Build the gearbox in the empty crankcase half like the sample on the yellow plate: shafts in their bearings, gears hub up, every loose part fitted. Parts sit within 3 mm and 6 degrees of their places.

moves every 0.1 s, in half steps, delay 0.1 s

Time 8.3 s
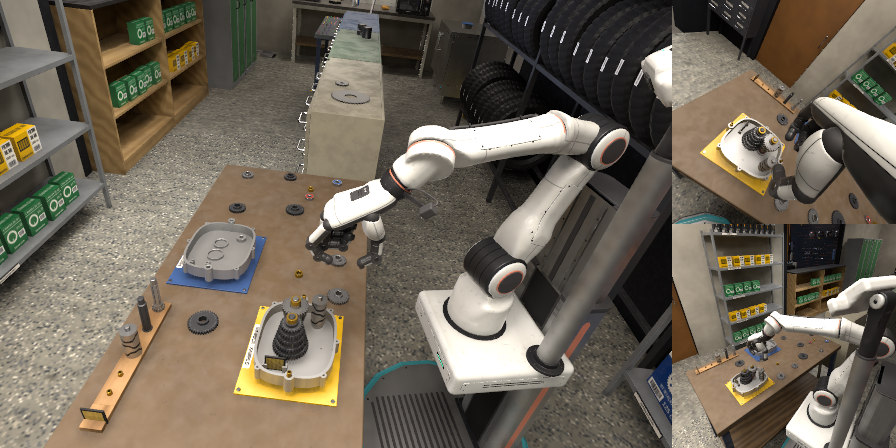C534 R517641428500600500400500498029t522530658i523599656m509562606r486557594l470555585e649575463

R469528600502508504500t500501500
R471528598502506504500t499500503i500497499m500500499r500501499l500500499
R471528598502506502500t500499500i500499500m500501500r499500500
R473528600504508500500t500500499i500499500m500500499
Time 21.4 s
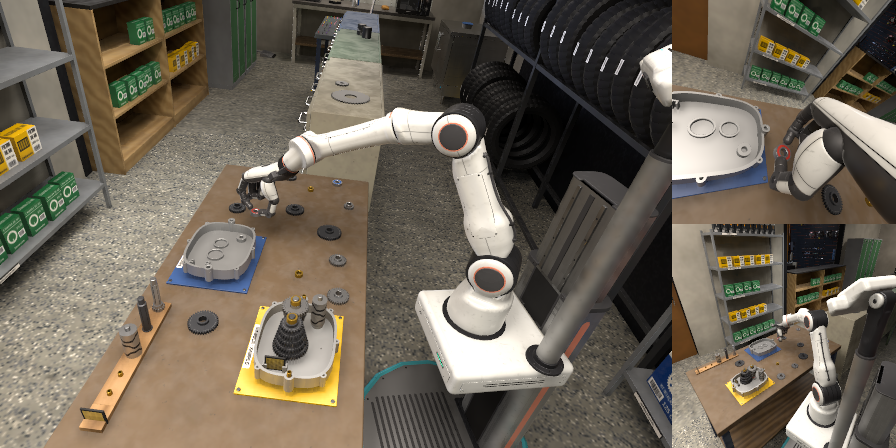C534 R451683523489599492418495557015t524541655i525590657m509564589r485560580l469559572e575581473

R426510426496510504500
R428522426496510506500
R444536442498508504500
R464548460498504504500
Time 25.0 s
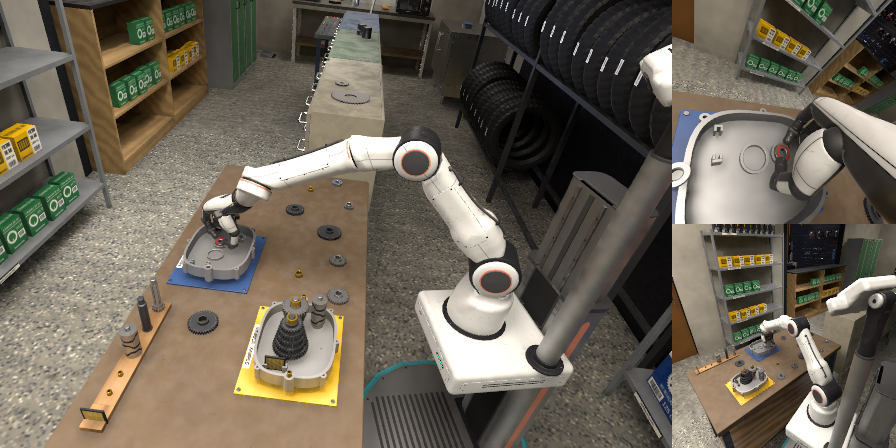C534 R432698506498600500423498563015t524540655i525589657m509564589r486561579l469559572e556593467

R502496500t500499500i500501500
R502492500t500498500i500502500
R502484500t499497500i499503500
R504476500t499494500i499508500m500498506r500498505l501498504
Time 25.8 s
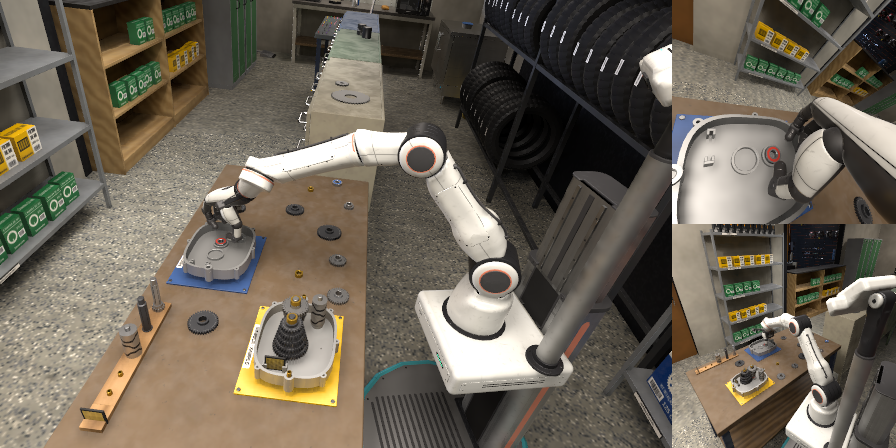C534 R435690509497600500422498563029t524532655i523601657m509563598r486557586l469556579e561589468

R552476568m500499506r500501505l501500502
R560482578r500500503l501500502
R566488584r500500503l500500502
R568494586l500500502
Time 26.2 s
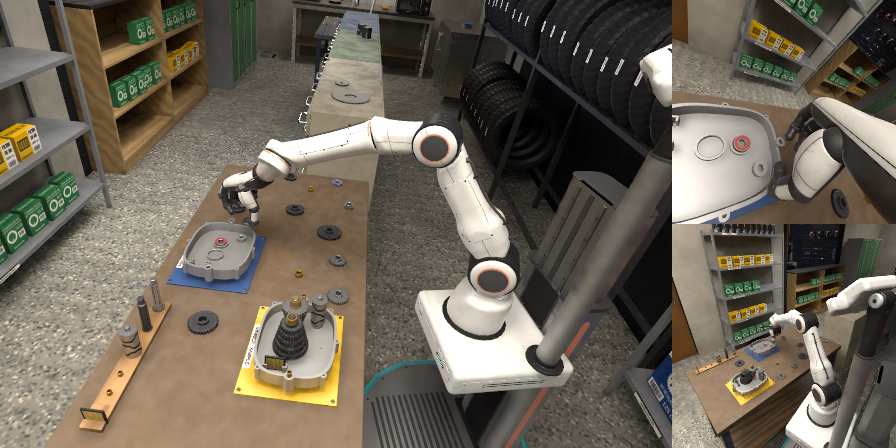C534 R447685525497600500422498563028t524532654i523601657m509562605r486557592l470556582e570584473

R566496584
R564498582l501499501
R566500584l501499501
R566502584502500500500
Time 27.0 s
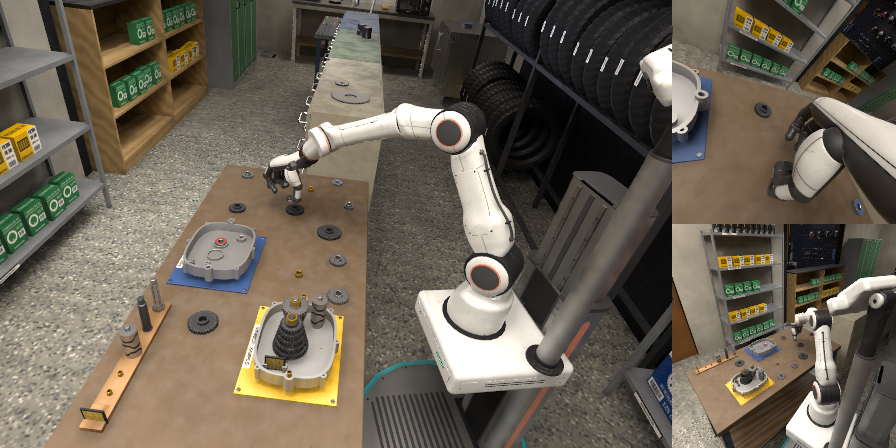C534 R476686563497600501422497563028t524532654i523601657m509562605r486557594l470555585e581582485

R564506584
R564506582
R566510584502500500500
R566510584
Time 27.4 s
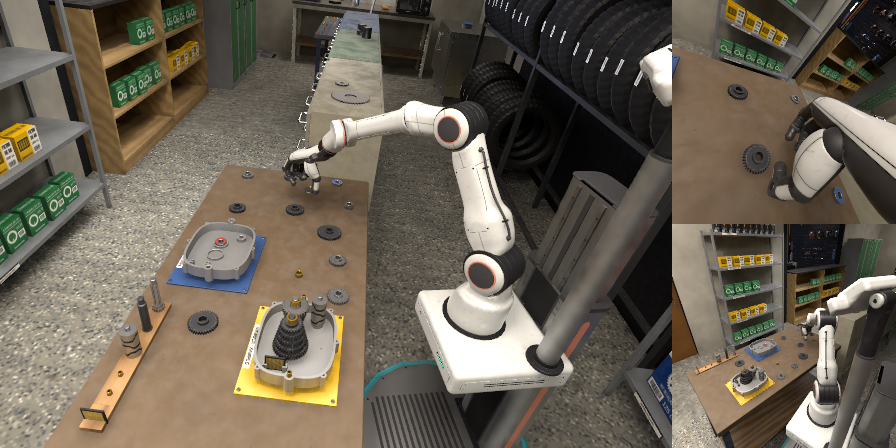C534 R490688582497600501422497563028t524532654i523601657m509562605r486557594l470555585e584584492

R564508584
R566510584
R564510580
R562510582
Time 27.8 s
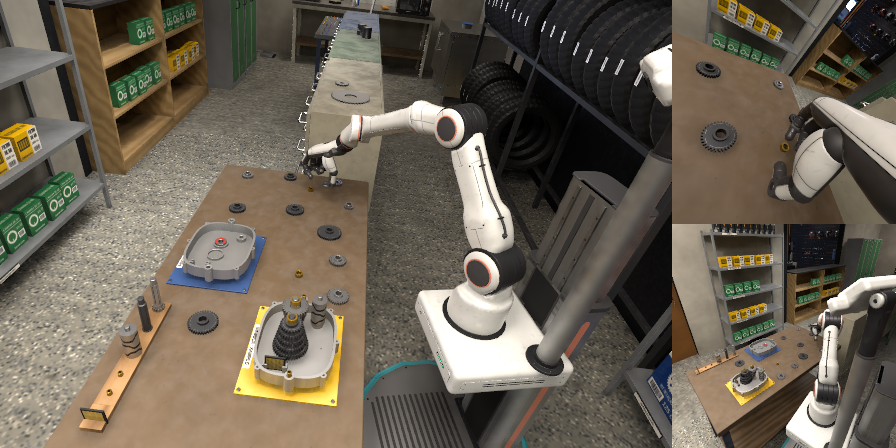C534 R505691601497600501422497563028t524532654i523601657m509562605r486557594l470555585e587589502

R562510584
R564512582502500502500
R558510572
R548506560
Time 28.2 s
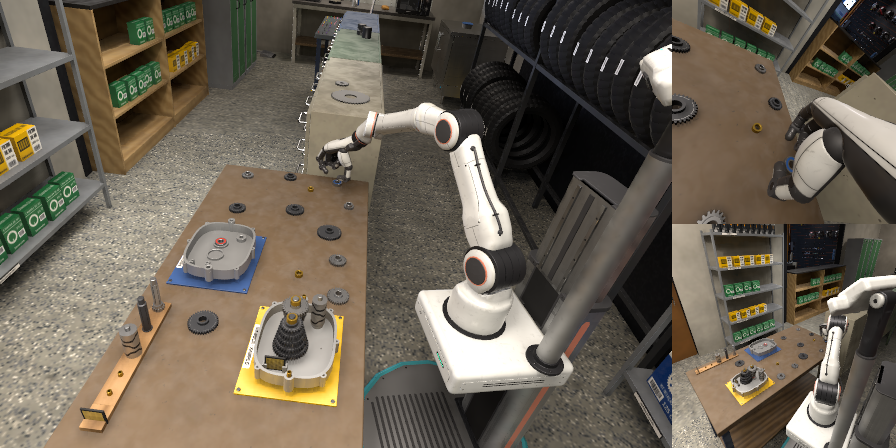C534 R519694619496600502422496563028t524532654i523601657m509562605r486557594l470555585e590596513

R528502534502502500500
R508500510
hold
hold
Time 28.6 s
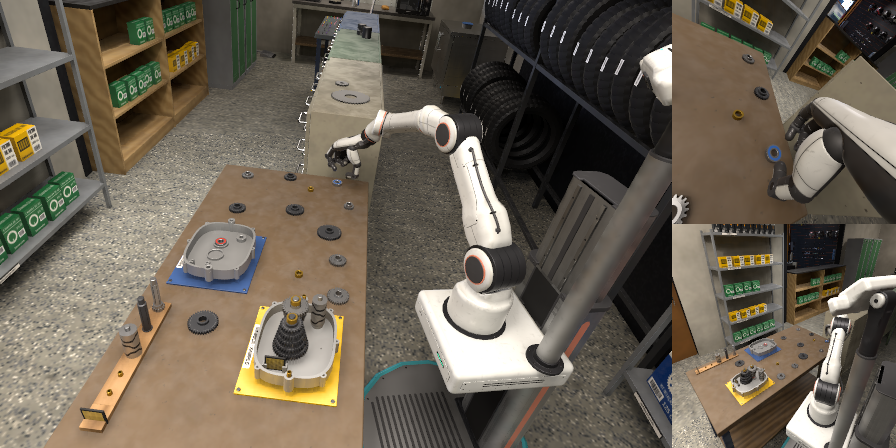C534 R524695626496600502423496563028t524532654i523601657m509562605r486557594l470555585e591598515

hold
hold
hold
R500498496
hold
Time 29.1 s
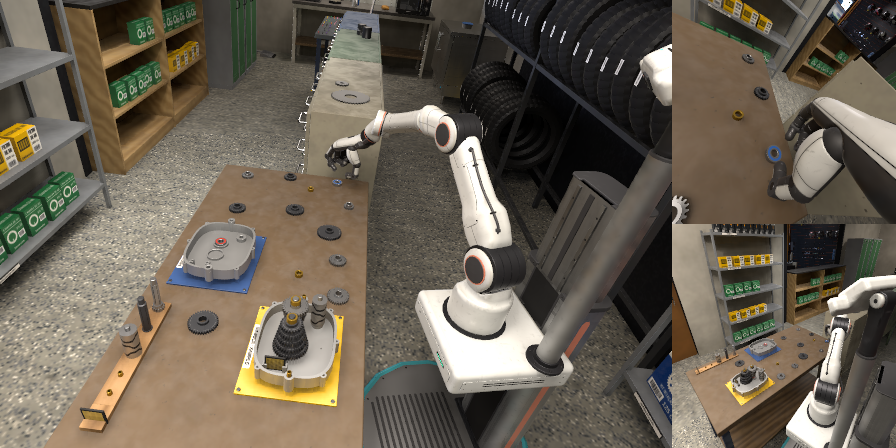C534 R524695625496600502423496563028t524532654i523601657m509562605r486557594l470555585e591598515

hold
R500498498
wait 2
R492510506
R486522512
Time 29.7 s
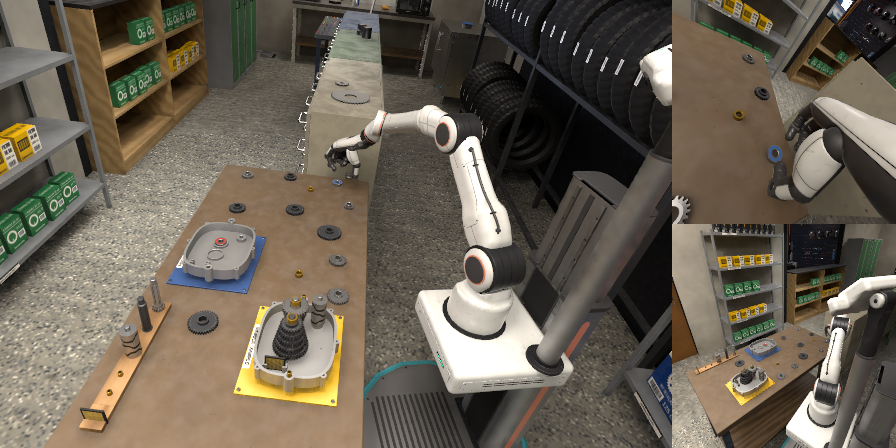C534 R523695626496600503423495563028t524532654i523601657m509562605r486557594l470555585e591599516

R488532508
R494530504502500500500
R498528502
R500524500
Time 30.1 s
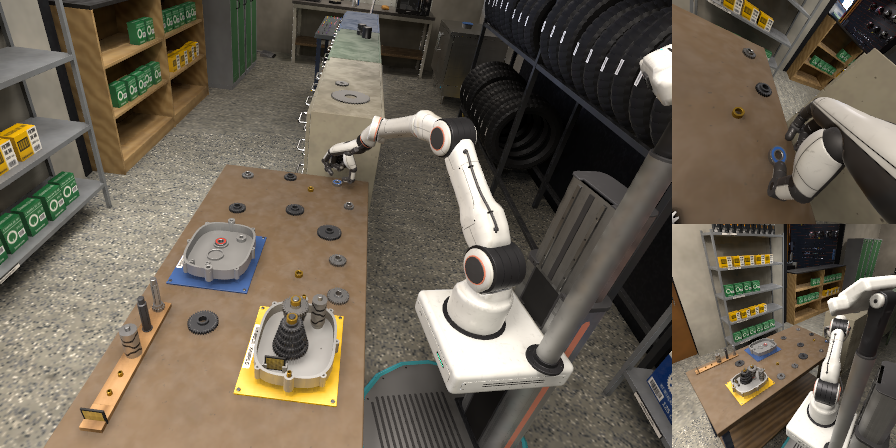C534 R521703627497600503423496563028t524532654i523601657m509562605r486557594l470555585e589603519

R500520498
R500514498
R500506498
hold
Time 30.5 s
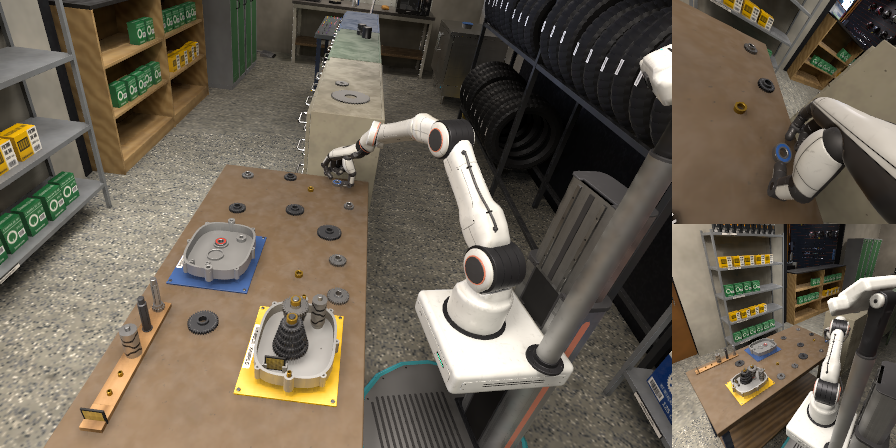C534 R521706628496600503423496563028t524532654i523601657m509562605r486557594l470555585e589604519

hold
hold
R502498498t500507500i500496499
R502498496
Ri500495500
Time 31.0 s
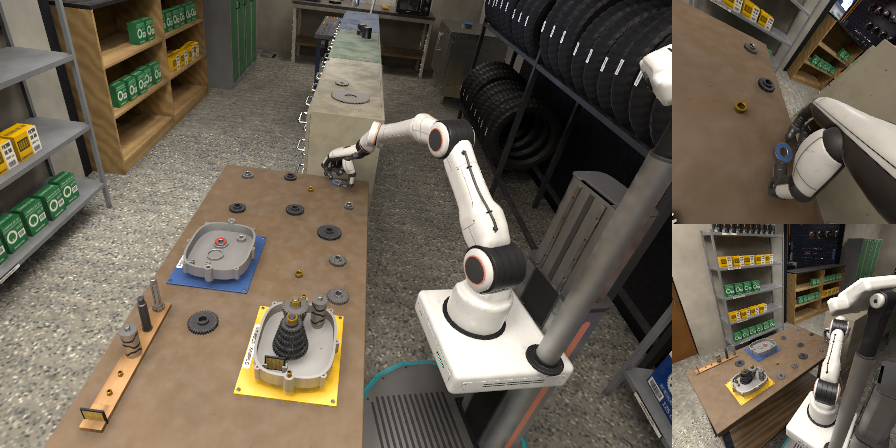C534 R521706627496600503423495563022t524537654i524598656m509562605r486557594l470555585e589603519

Rt501503500i501495500
Ri501495500
Ri501495500
Rt500498500i500499500
Rt499503499i500496498m500500498r500500498l500500498
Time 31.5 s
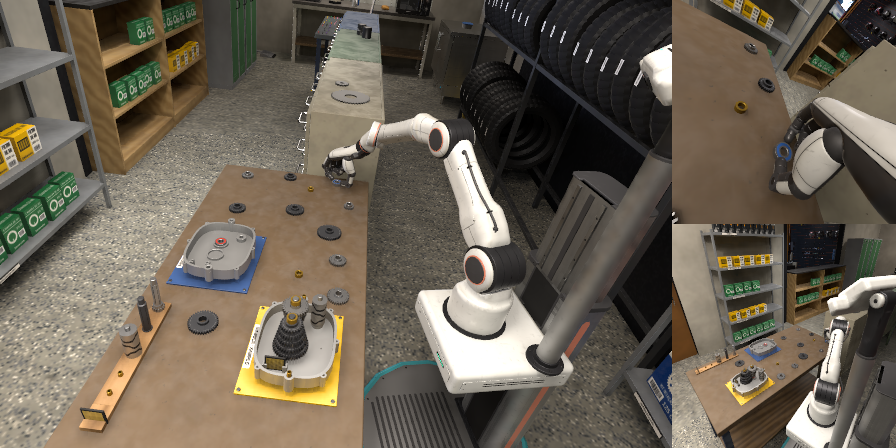C534 R521706627496600503423495563018t524538655i525593657m509562605r486557594l470555584e589603519

Rt500508497i501492496m500499495r500500496l501500496
Rt501511496i502489495r500500496
Rm500500495r500500496l501501496
Rt501510497i502489496m500500495r500500496l501501496
Rt501507498i501493497r500501496
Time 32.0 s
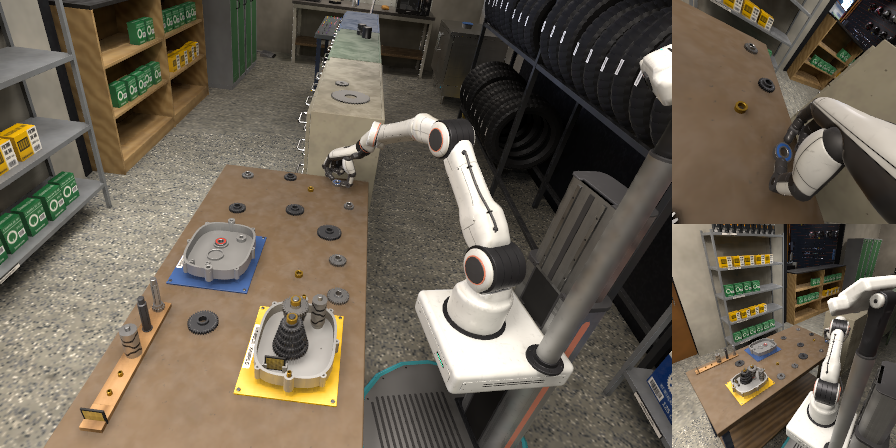C534 R521706627496600503423495563017t524539654i525593656m509561599r486557589l470556579e589603519

R502496498t501505498i501494498m500500496r500501496l500501497
R500490496m500500496r500501496l500501497
R498482494m500500496r500501496l500501497
R492474486500496500500t500506498m500501496r500501496l500501497
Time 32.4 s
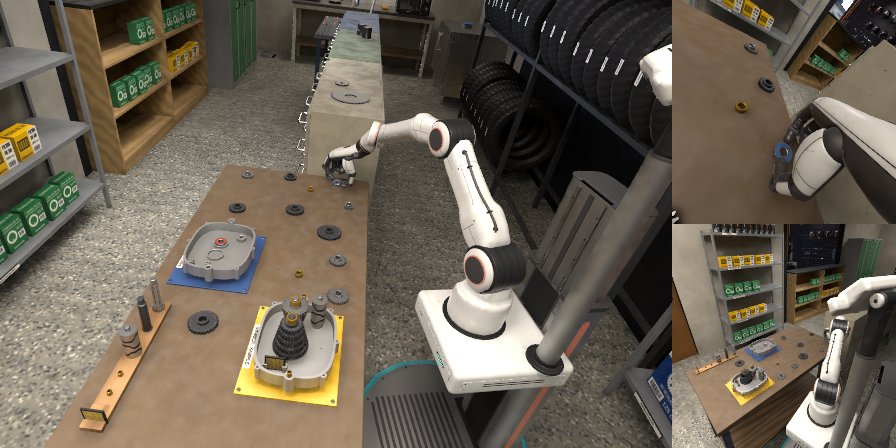C534 R521705627496600503423495563017t525538655i525593657m509561593r486558584l470557575e589602518

R488472478500494500500
R480470468498494500500m500502498r499502498l500501498
R476472458498492500500
R470474450498490500500t501507498i501493497r499502499
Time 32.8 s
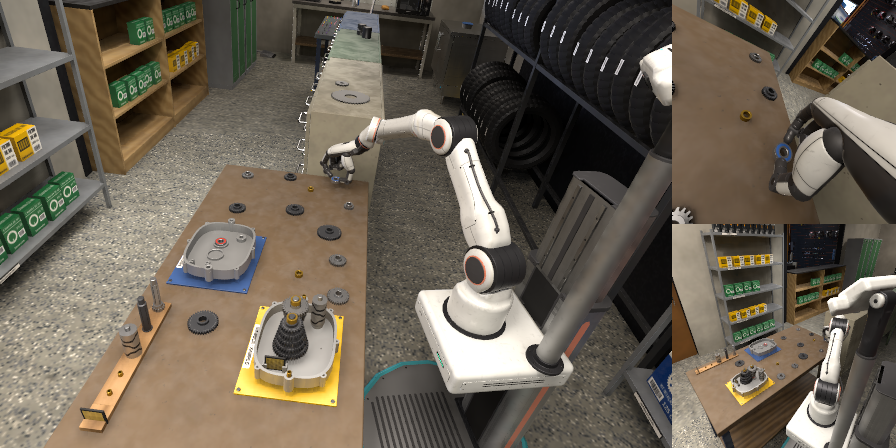C534 R517699622496600502420496560018t524538655i525593657m509563590r486559580l469559572e589598514

R466474444496488500500t501508498i501492497r500502499
R460472436496486500500t500510497i501491496
R456472428496484500500t500511496i501490496
R452472420496482502500t501512495i502489495
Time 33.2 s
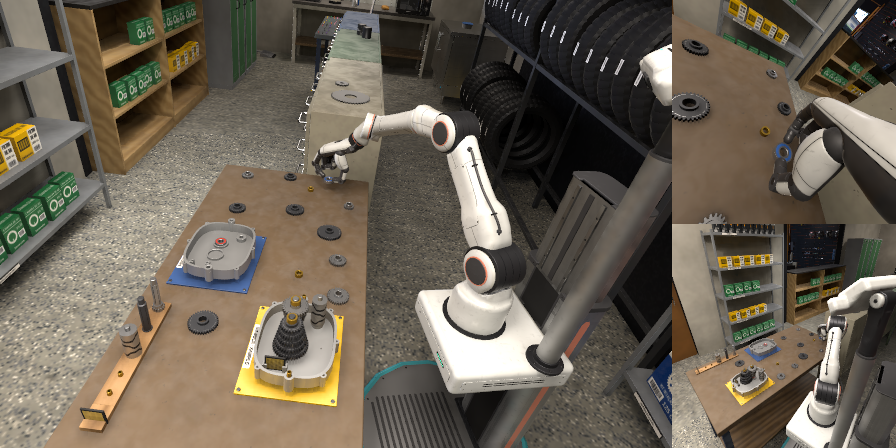C534 R509694609496600501415496552018t524538655i524592656m509563589r486561579l469559572e587593508

R448476416496482500500t501513495i502488495
R446478414496480500500
R443478410494480500500
R445480410494480502500
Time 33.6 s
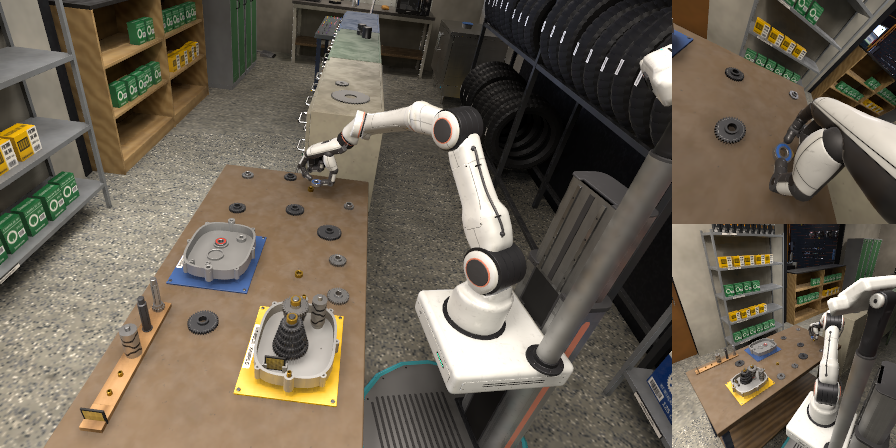C534 R497689590496600498408497539018t524539655i524592657m509563589r486561579l469559572e585588501

R445482410496480502500
R443484410496480500500
R441484410494480500500
R443488408494480502500
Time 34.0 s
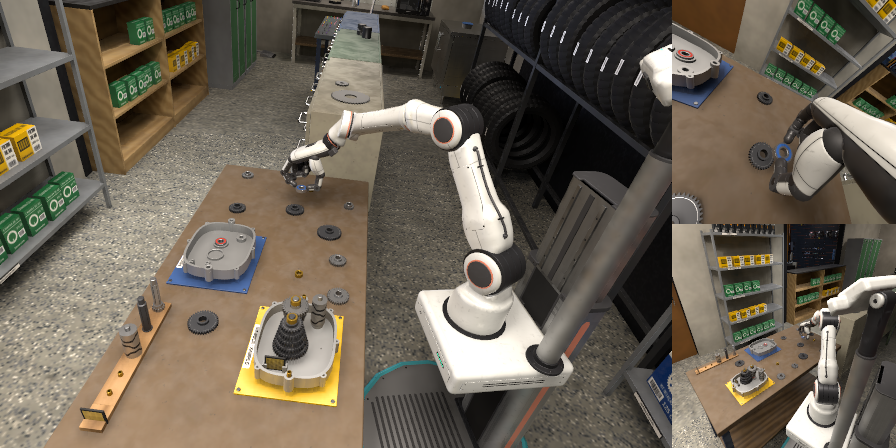C534 R484685571496600495403498525018t524539655i524592657m509563589r486561579l469559572e581586494

R445488410496480502500
R443490410494480500500
R441492410494480500500
R443494410494480502500
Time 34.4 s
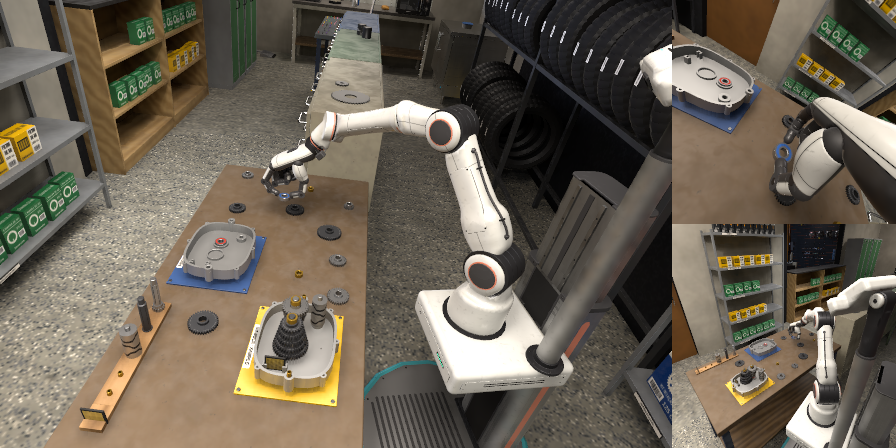C534 R471684551498600491400499510018t524539655i524592657m509563589r486561579l469559572e577586490

R443494410496480504500
R443498410496480502500
R443500410496480502500
R443502410494480502500
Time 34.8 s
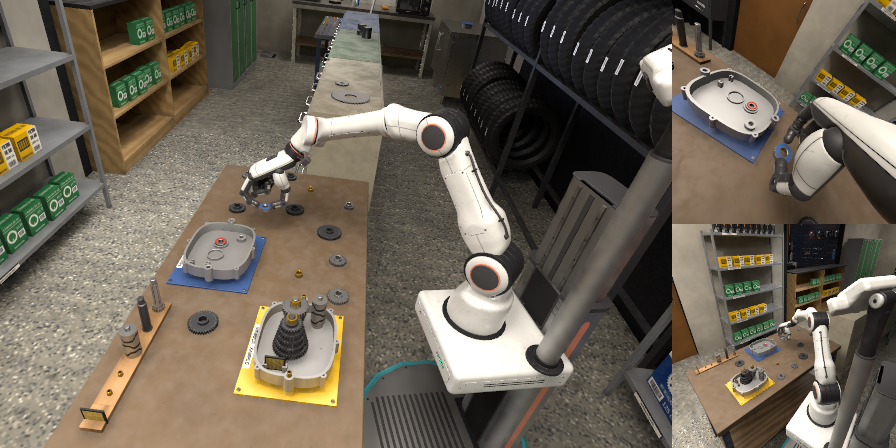C534 R457683531499599489400498494018t524539655i524593657m509563589r486561579l469559572e570588486

R443506410494482502500
R444510412496482502500
R444514412496480502500
R444520412496480502500
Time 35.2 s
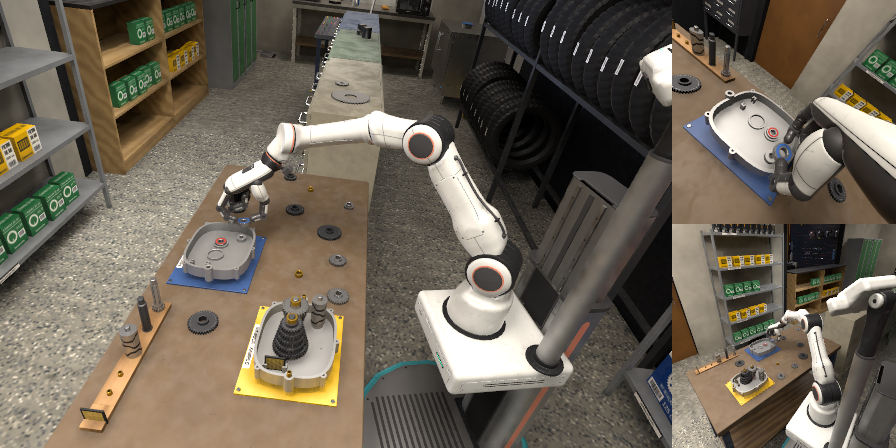C534 R444686511501599486402498479018t524539655i524592657m509563589r486561579l469559572e561594483

R448528414496482502500
R454530426496486504500
R464530442496488504500
R480518468
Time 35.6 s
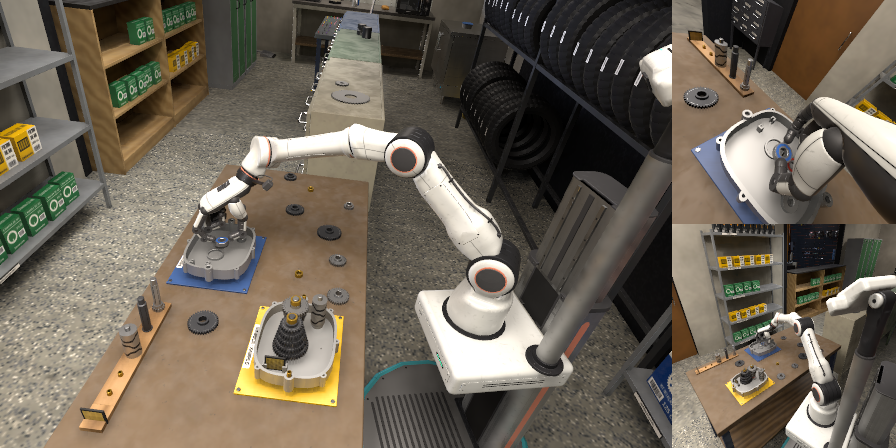C534 R433692493502599484406497466018t524539655i524593657m509563589r486561579l469559572e552602480

R496506492
hold
hold
hold
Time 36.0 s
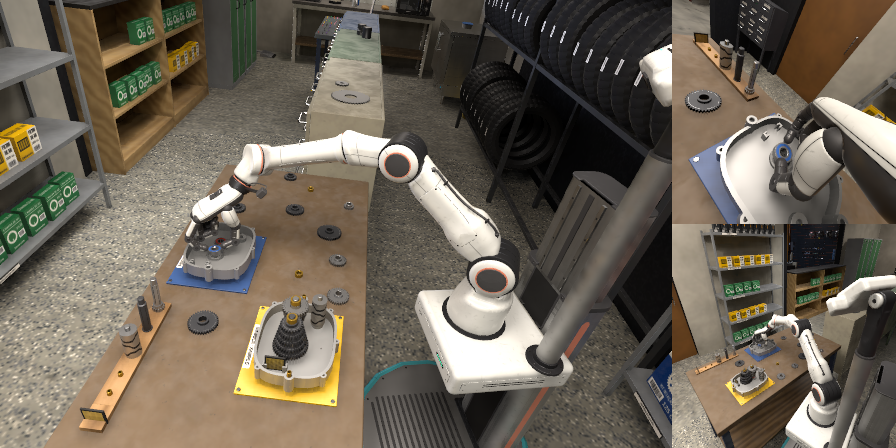C534 R431694491502599483407496465018t524539655i524592657m509563589r486561579l469559572e551602480

hold
hold
R504496502
hold
hold
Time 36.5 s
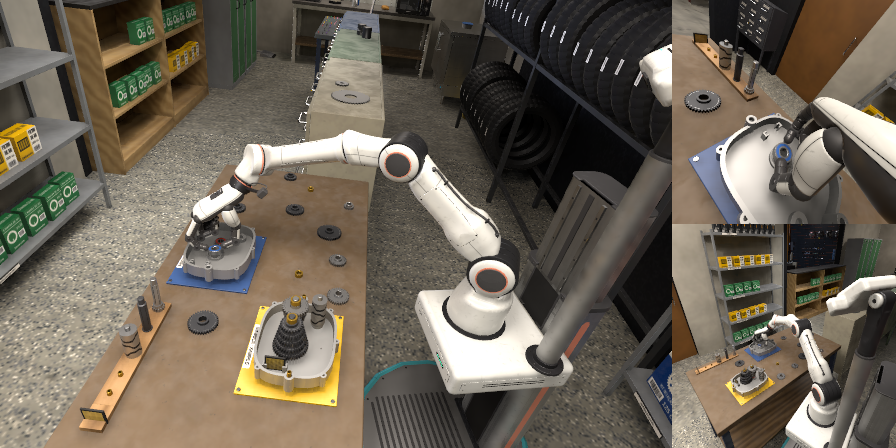C534 R431694491502599483406495465018t524539655i524592657m509563589r486561579l469559572e552602480

hold
R500504504494500496500
R498508508490500492500
R498512506
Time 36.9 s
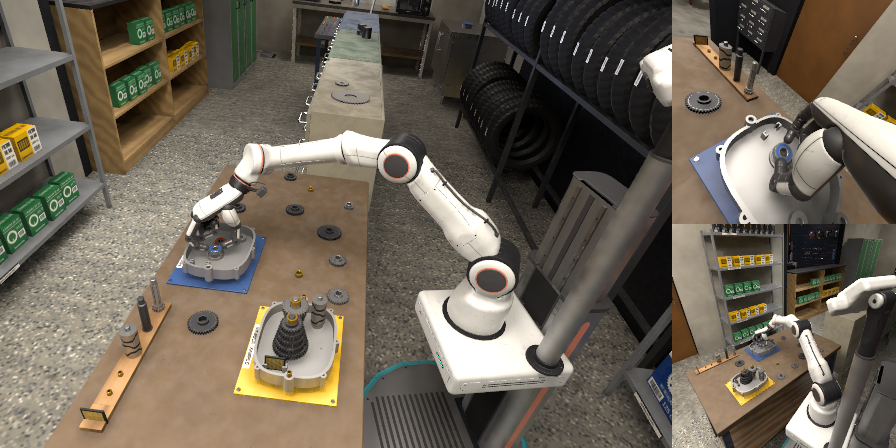C534 R431695492504598479406497465018t524539655i524592657m509563589r486561579l469559572e550605482

R500508502498500498500
R502504500
R502500504
R500498504502500502500
